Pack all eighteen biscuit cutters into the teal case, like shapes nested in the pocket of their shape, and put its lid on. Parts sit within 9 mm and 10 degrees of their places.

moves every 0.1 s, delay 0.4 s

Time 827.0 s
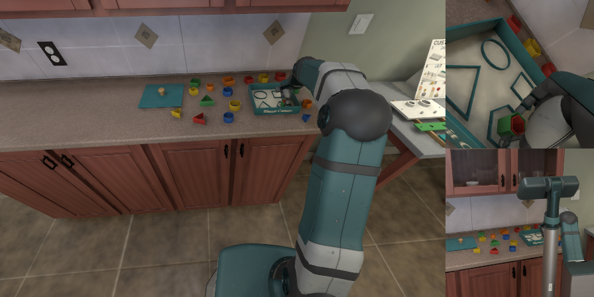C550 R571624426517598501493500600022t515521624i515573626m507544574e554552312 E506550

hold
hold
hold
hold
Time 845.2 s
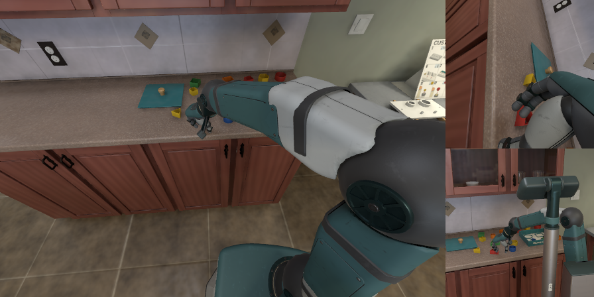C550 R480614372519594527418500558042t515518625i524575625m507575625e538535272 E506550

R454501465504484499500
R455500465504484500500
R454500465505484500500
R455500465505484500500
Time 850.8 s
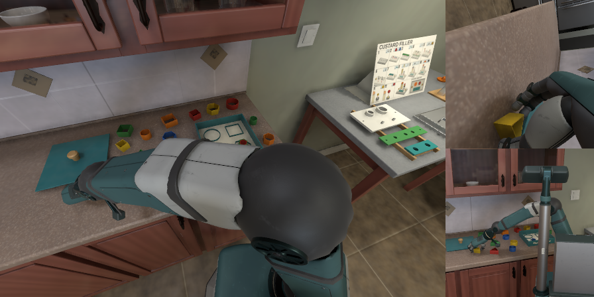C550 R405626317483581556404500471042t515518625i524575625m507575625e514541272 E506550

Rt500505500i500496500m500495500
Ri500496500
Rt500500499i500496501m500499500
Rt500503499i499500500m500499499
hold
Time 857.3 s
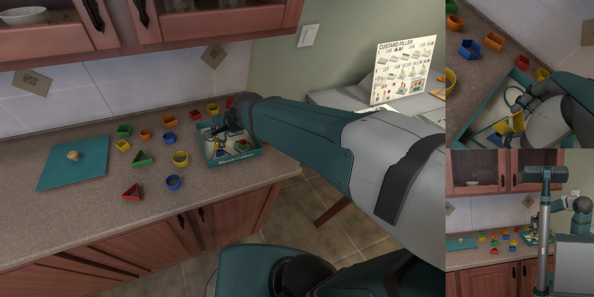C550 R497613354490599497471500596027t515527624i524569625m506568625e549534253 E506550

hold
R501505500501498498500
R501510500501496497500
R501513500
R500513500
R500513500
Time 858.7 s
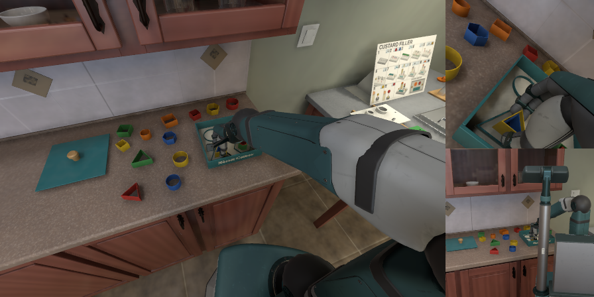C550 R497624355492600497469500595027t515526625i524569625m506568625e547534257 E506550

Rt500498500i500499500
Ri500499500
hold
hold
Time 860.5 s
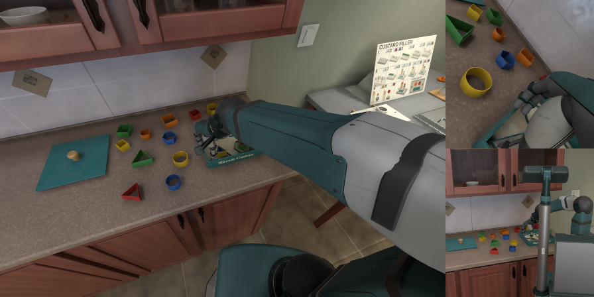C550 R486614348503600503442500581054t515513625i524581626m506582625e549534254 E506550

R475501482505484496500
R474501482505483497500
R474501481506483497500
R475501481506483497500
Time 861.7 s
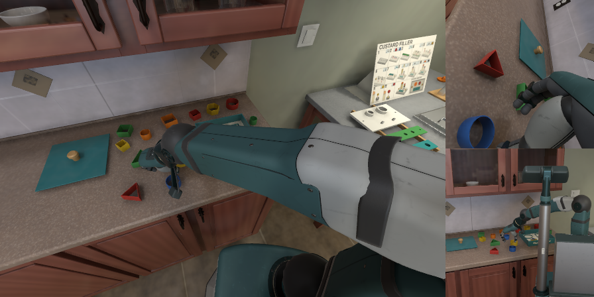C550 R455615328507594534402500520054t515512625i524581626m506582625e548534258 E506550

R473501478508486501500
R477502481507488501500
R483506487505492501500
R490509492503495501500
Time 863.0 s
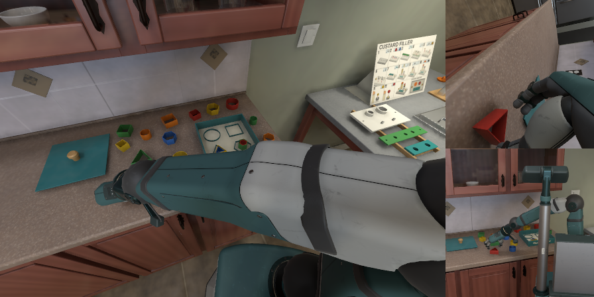C550 R432618312487583555403500477054t515512625i524581626m506582625e540534262 E506550

hold
R500508500
R500516500
R500519500
R500517500
R500510499
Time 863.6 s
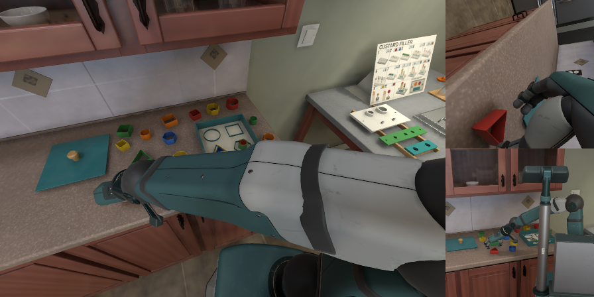C550 R432618312487583554403500477054t515512625i524581626m506582625e540534262 E506550

R500504499
hold
Rt500507500i500494500m500494500
Ri500490500m500489500
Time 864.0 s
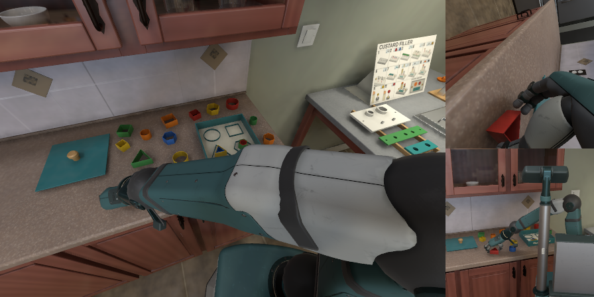C550 R432625312487583554403500477054t515512625i524581626m506582625e536535264 E506550

Ri500495500m500495500
Rt500505500i500495500m500495500
Rt500502500i500500499m500500499
hold
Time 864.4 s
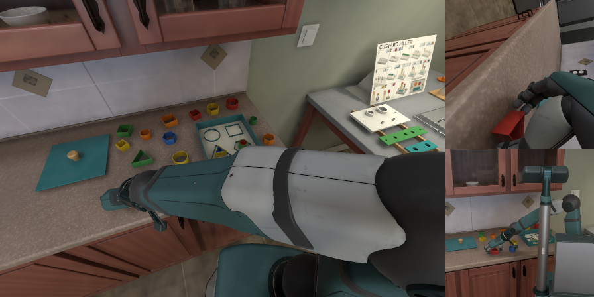C550 R432626312487583554403500477051t515514625i524580626m506580625e536535264 E506550

Rt500501499i500501500
Rt500503499i500499500m500498500
hold
Rt500502500i500498500
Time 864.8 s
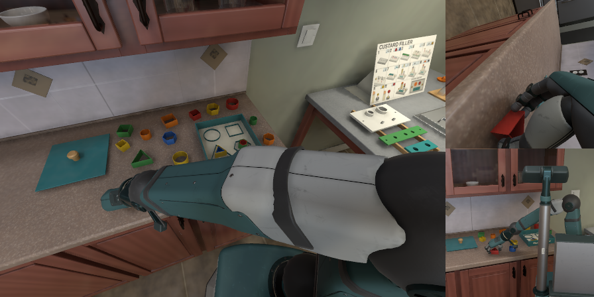C550 R432626312487583554403500477041t515518625i524573625m506574625e536535264 E506550

hold
hold
R500499501497503500500
R500499501494505499500
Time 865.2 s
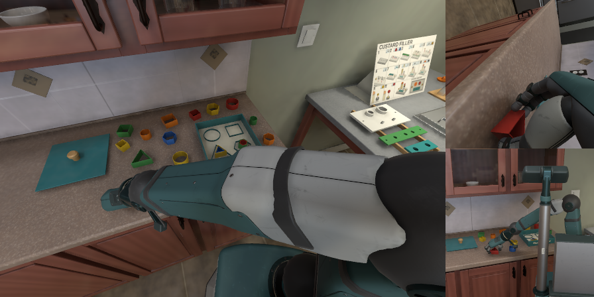C550 R432626312487583554403500477041t515519624i524574625m506575625e536535264 E506550

R499499502491508498500
R499499502489510498500
R499499502489511499500
R499499502489511500500
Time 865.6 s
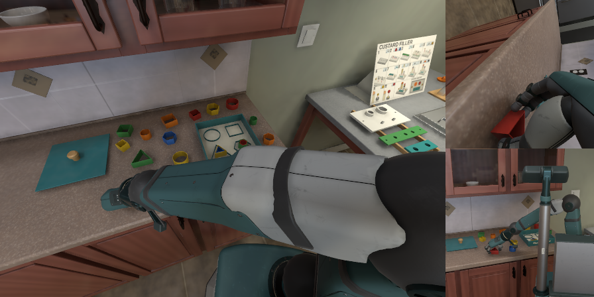C550 R432626312488584553402500478040t515518624i524573625m506574625e536535264 E506550

R499499502489512500500
R499499502489512500500
R500499502490513501500t500502500
R500499502490513501500
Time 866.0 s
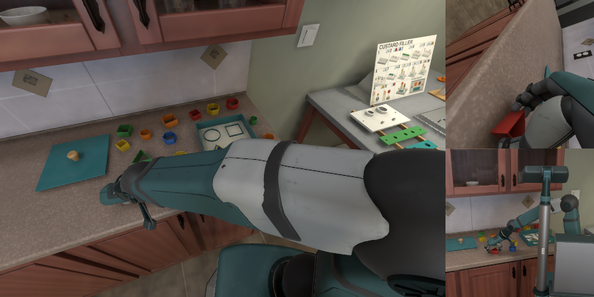C550 R432626312496591541400500492040t515518624i524572625m506574625e534535265 E506550

R500499502490513501500m500498500
R500499502490513502500i500499500
R500500502491513503500t500502500
R501500502491513503500
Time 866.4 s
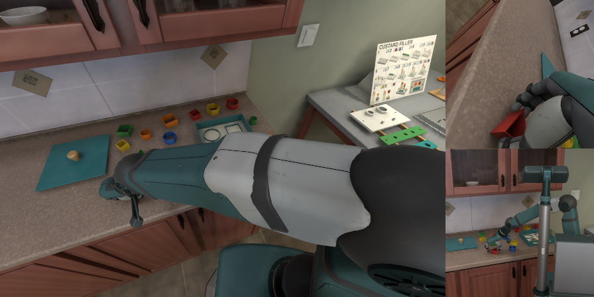C550 R432625313502596528400500507039t515519624i524572625m506574625e532536266 E506550

R501500502491513503500t500503500i500499500
R501499502492513503500m500498500
R501500502492513504500i499498500
R501500502492513505500
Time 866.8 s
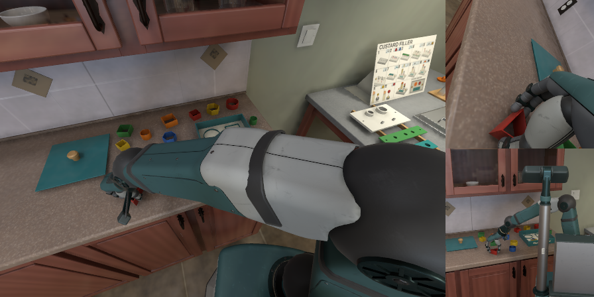C550 R432625313503599512404500529038t515519625i524572625m506573625e531536267 E506550

R501500502492514505500
R502500502492513505500
R502500502493513505500
R502500501493512506500
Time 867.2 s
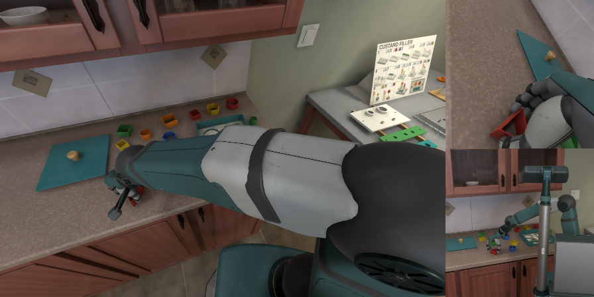C550 R432625313499600498412500547037t515520625i524572625m506573626e531536267 E506550

R501500501495509505500
R501500501497506503500t500502500i500499500
R501500500498503502500t500501500m500499500
Rt500499500i500501500m500501500
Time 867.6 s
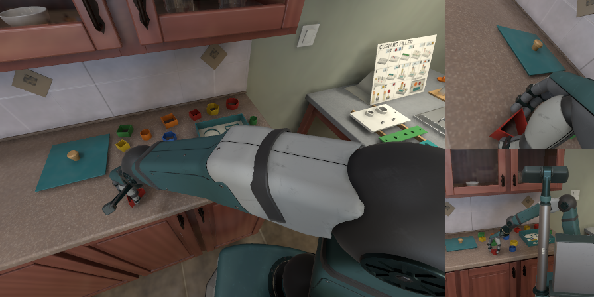C550 R432625313490599488423500564037t515520625i524571626m506573625e532536267 E506550

R500500500t500497500i500504500m500504500
R500500500500500500500t500495500i500506500m500506500
R500500500t500492500i500510500m500509500
Rt500495500i500507500m500506500
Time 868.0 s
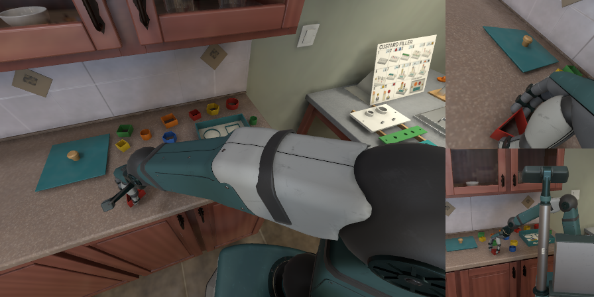C550 R432625313483597484430500571037t515520625i524571626m506573625e533535266 E506550

Rm500503500
hold
hold
Rm500499500
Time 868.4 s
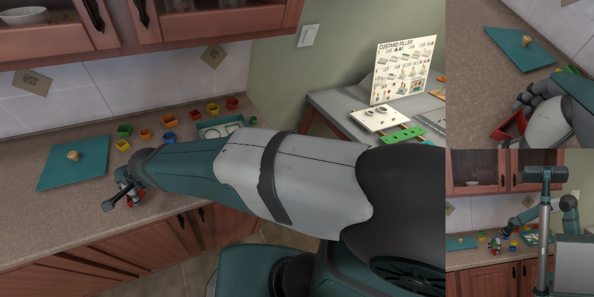C550 R432625313483597484430500572049t515515625i524578626m506579626e533535266 E506550

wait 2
R500500500502497498500
R500500500503494497500
R500500500504493496500
R500499500505492496500
R500499500505492496500
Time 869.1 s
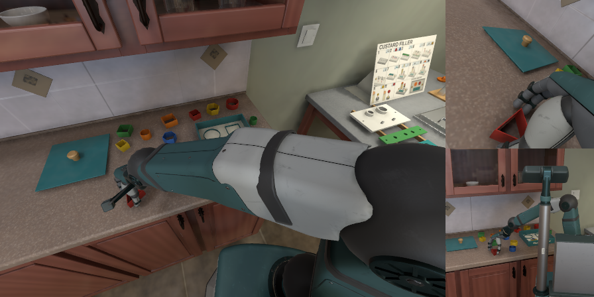C550 R432625313483597484430500571055t515512625i524582626m506581626e533535266 E506550

R500500500504494497500
hold
hold
R500500500500500500500
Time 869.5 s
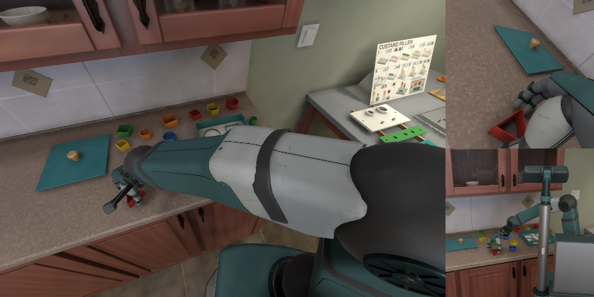C550 R432625314491599489422500563055t515512625i524582626m506581626e532536267 E506550

Rt500511500i500489500m500495500
hold
Rt500505500i500494500m500495500
Rt500503500i500497500m500495500
Rt500501499m500499499
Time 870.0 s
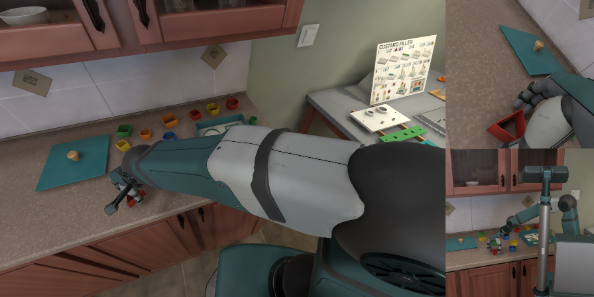C550 R432625314493599491420500560055t515512625i524582626m506581626e532536267 E506550

Rt500503499i500497499m500500499
Rt500504499i500497499m500499499
Rm500498500
hold
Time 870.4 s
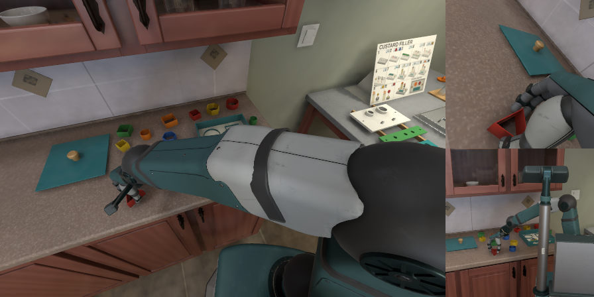C550 R432625314493599491420500560038t515520625i524572626m506575626e532536267 E506550

hold
R500489500501499500500
R500478500501498499500
R502472500
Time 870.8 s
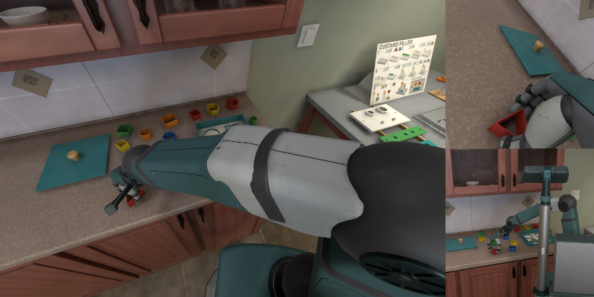C550 R432625314493599491420500560036t515522624i524570625m506575625e532536267 E506550

R504471502501499499500
R513479508501502499500
R523490515500505500500
R533497521500508500500
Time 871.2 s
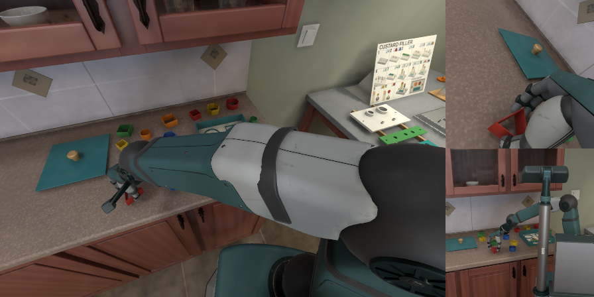C550 R432621314494599492419500559036t515522624i524570625m506574625e534535266 E506550

R539499526500510500500
R543500528500511500500
R545501529500512499500
R546501530500512499500
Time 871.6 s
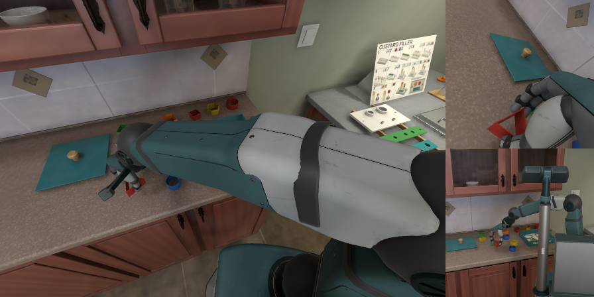C550 R436613316494600492420500560036t515522624i524570625m506574625e539535264 E506550

R546501531500513499500
R546501531500513499500
R546501531500514499500
R547501531501514500500
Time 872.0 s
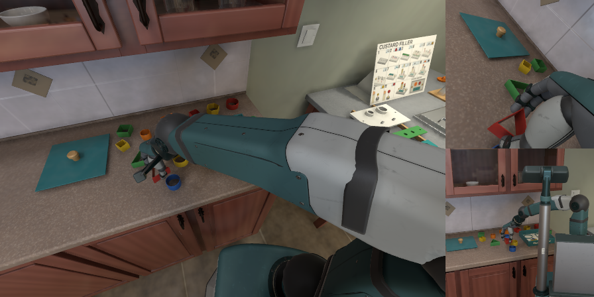C550 R455612328493600493431500573036t515522624i524570625m506574625e546534259 E506550

R547501530501514500500
R545500529500513499500
R541500527500512499500
R533501522500509499500
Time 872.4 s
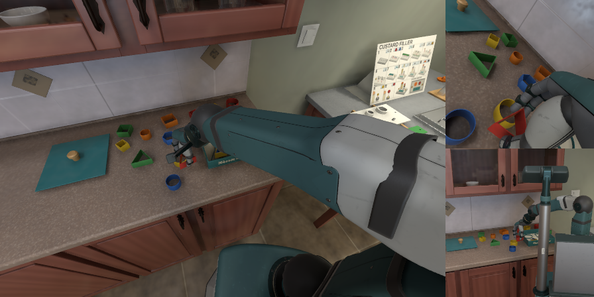C550 R473613339492600494447500585036t515522624i524570625m506574625e550534255 E506550

R525501515501507499500
R515500509
hold
R503500502
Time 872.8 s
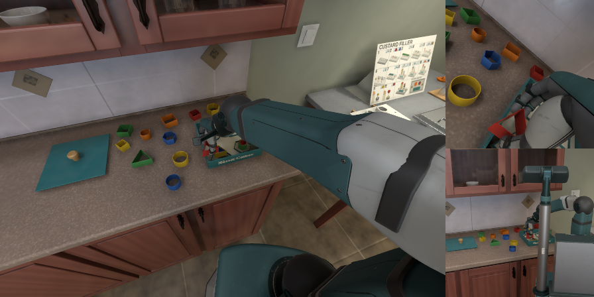C550 R490613351491599496464500593036t515522624i524570625m506574625e549534253 E506550

hold
hold
hold
R501506501
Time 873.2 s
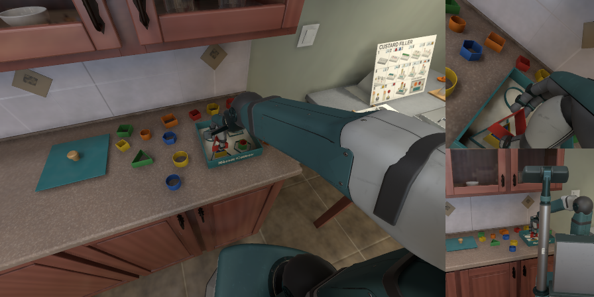C550 R496613355491600497470500595036t515522624i524570625m506574625e549534253 E506550

R501513501500499499500
R500514501
R500512500
R500512499500501501500
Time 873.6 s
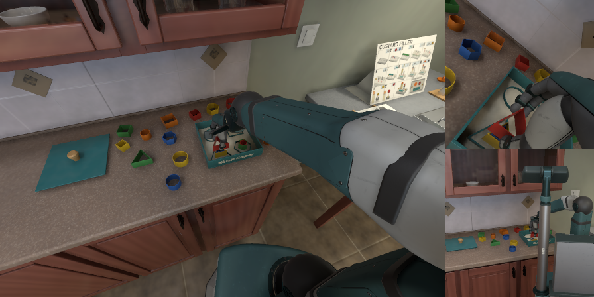C550 R497613355491600497470500595036t515522624i524570625m506574625e549534253 E506550

R499512499
R499512499
R500511500t501502500
R500507500t500501500i500499500m500499500
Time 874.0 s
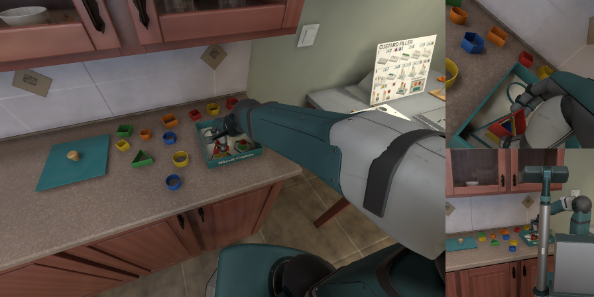C550 R497618355492600497469500595036t515522624i524570625m506574625e548534255 E506550

Rt500499500i500501500m500501500
Rt500497500i500504500m500504500
Rt500496500i500504500m500504500
hold
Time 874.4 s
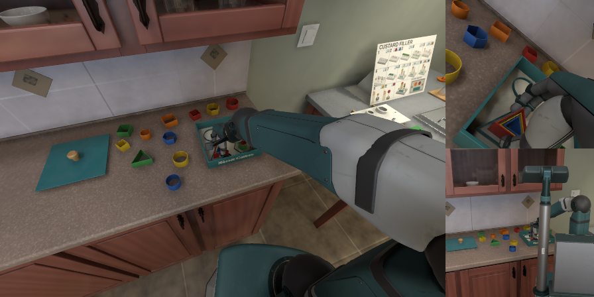C550 R497623355491600497470500595036t515522624i524570625m506574625e547534257 E506550

Ri500503500m500499500
Rt500498500
hold
hold
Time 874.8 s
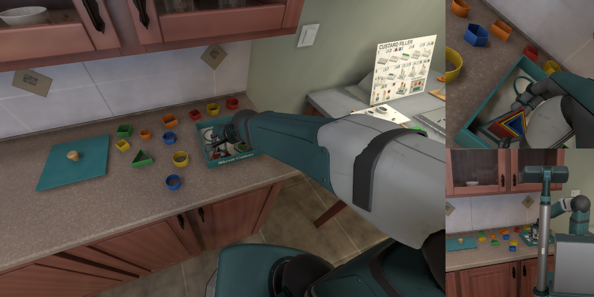C550 R497624355491600497470500595042t515519624i525574625m506578625e547534257 E506550

R501489500
R500479500t500497500
R494476499500500501500t500499500
R486479499499500502500t500495500i499506500m500506500
R474487498498499504500t500492500i499509500m500509500
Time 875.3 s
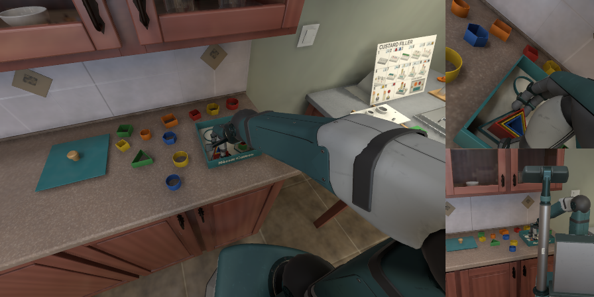C550 R497624355491600497470500595044t515518624i525576625m506577625e547534257 E506550

R463496497498499506500
R454501496498499507500
R449501495498499508500
R448501494497499508500
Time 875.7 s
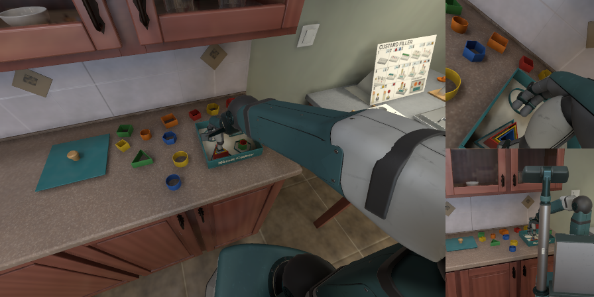C550 R493614355489599496470500595051t515514624i524580625m506580625e548534255 E506550

R447501494497499508500
R447501494497500508500
R447501494498500509500
R447500494498500509500
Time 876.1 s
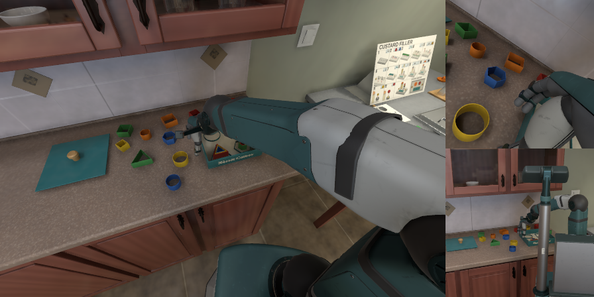C550 R473614353480598493468500595062t515508624i524585625m506585625e545534261 E506550

R448501494498500508500
R453501495498500508500
R460501495498500507500
R472505496499500505500
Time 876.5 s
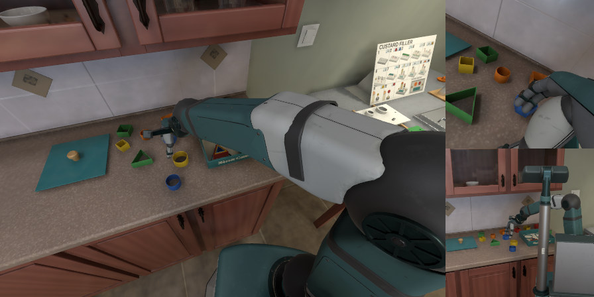C550 R451615351469594489468500595062t515508624i524585625m506585625e537535269 E506550

R484509497
R494507499
R498502499500500501500
R500500499
